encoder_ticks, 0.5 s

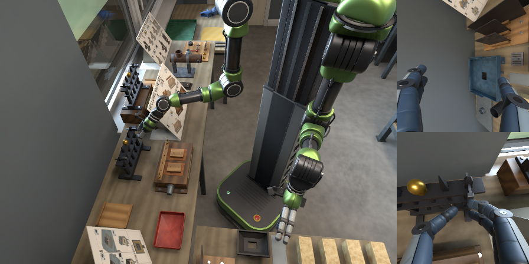R joints 32 -6 96 32 -46 82, 503 -476 180, 35 -54 -76, -80 -60 6, 17, tips 0 -18 146, 12 16 146, -12 17 146. L joints 21 -15 131 4 -100 3, 469 359 335, 78 28 -56, -50 -27 -83, 126, tips 0 75 145, 12 -74 147, -12 -74 147. Torso joints 832. Base. Camera 826 420 1214, -40 -50 -77, -73 68 -6
2407,1974,3137,2412,1523,2983,17,0,-18,146,12,16,146,-12,17,146,2285,1882,3536,2088,909,2084,126,0,75,145,12,-74,147,-12,-74,147,832,0,0,2048

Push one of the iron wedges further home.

2410,1979,3132,2415,1522,2980,18,0,-18,146,12,17,146,-12,17,147,2284,1882,3536,2088,909,2085,126,0,75,145,12,-74,147,-12,-74,147,832,0,0,2048
